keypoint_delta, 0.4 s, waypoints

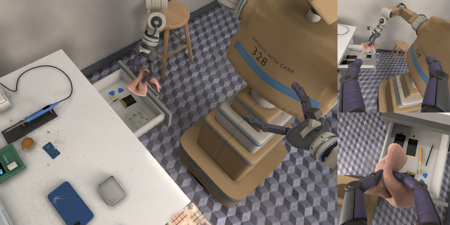R -71 818 668, -28 87 -42, -80 4 60, 9, tips 0 -25 145, 0 1 141. L 294 527 364, -39 31 87, 82 -30 48, 126, tips 0 75 146, 0 -74 147. Camera 1097, 5 85 52, 100 -6 0

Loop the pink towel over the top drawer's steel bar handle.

R537571600520526561538524554t500530486i500468477 L500500500500500500500500500
